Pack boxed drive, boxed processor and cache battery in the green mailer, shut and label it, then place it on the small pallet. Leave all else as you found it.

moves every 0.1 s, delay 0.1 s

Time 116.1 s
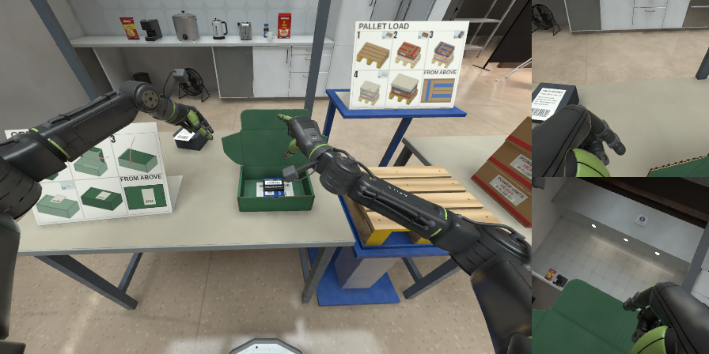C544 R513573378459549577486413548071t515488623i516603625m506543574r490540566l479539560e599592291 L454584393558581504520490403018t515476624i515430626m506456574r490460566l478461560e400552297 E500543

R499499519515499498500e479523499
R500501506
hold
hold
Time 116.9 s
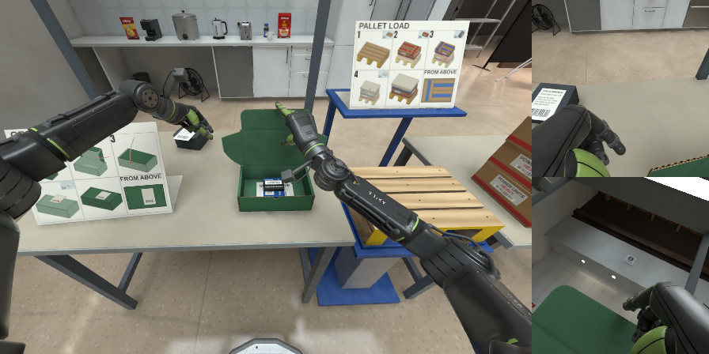C544 R513571385459534584484406531071t515488623i516603625m506543574r490540566l479539560e594597290 L454584393558581504520490403018t515476624i515430626m506456574r490460566l478461560e400552297 E500543

hold
R500499499 L501499499
hold
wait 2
R501502510
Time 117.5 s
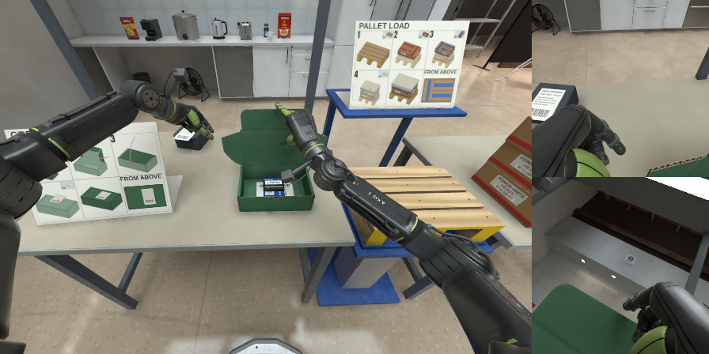C544 R513571385459534584484406531071t515488623i516603625m506543574r490540566l479539560e594597290 L454584393558581504520490403018t515476624i515430626m506456574r490460566l478461560e401552297 E500543

R501506521
R500510521
R500510515
R501511507
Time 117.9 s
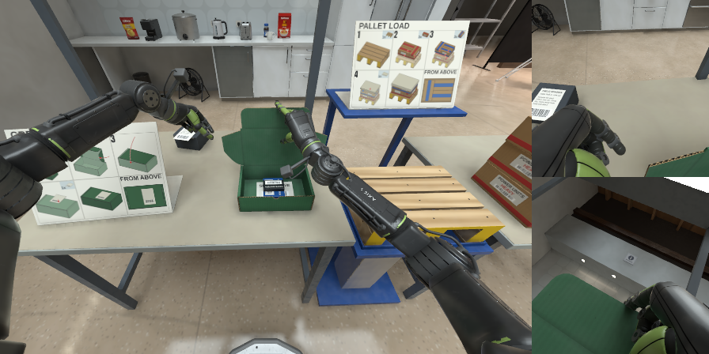C544 R513574394459534584485406530073t515488623i515607623m506543574r490540566l479539560e587600292 L454584393558581504520490403018t515476624i515430626m506456574r490460566l478461560e401552297 E500543

R501512501
R501511497i500496502
R500510494i500492503
R500509491i500489504
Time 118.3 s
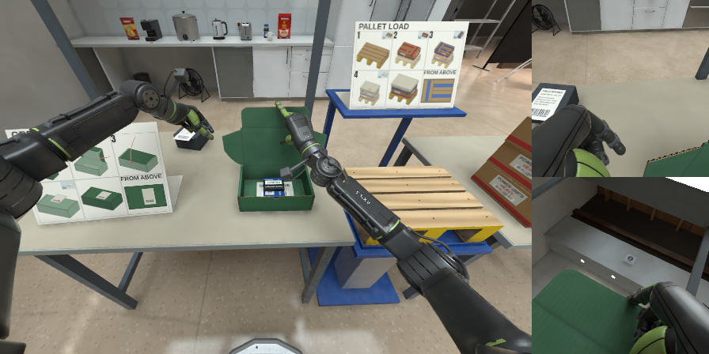C543 R513577394459533585485406530077t515488623i515615619m506543574r490540566l479539560e585603291 L454584394558581504520490403018t515476624i515430626m506456574r490460566l478461560e401552298 E500543

R501507489i500485506
R501508487i500483507
R501510485i500481507
R501515483i500478508
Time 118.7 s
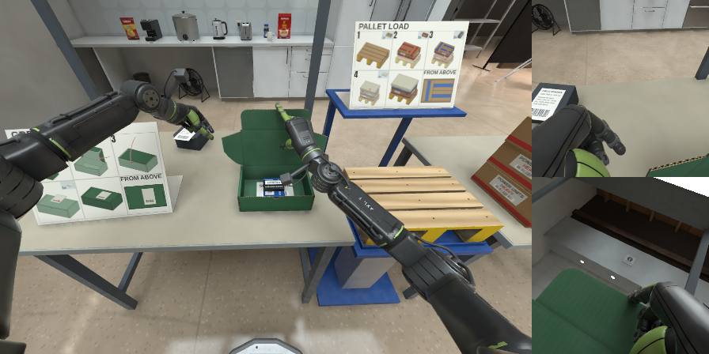C543 R513577389458532585485405529077t515488623i515616619m506543574r490540566l479539560e588605288 L454584394558581504520490403018t515476624i515430626m506456574r490460566l478461560e401552298 E500543

R501520483i500477508e507508487
R501525485i500475508
R500530487i500472509
R500534490i500469510
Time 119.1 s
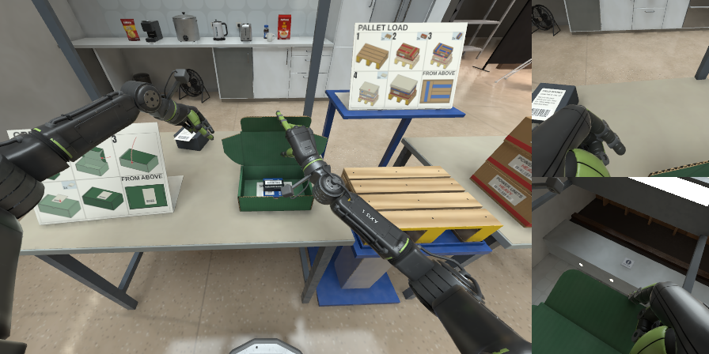C543 R513585381459533585485406529069t515488623i515600626m506543574r490540566l479539560e590610283 L454584394558581504520490403018t515476624i515430626m506456574r490460566l478461560e401552298 E500543

R500527492i500477506
R500518493i500491501
R500513493i500497500
R501500494i500503499
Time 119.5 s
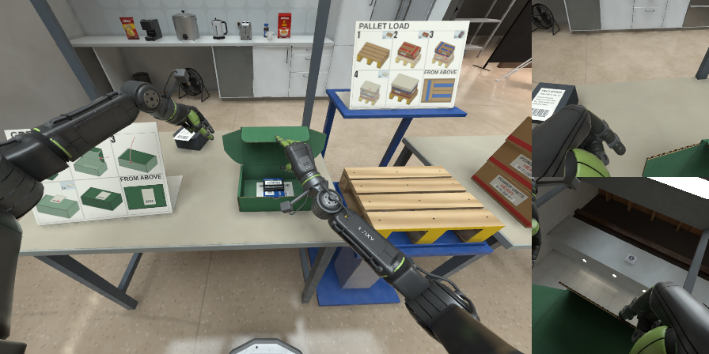C544 R513591378459533585485406530063t515488623i515588628m506543574r490540566l479539560e587616276 L454585393558581504520490403018t515476624i515430626m506456574r490460566l478461560e401552297 E500543

R501488496i500507499
R501489498i500511498
Ri500511497
Ri500508497
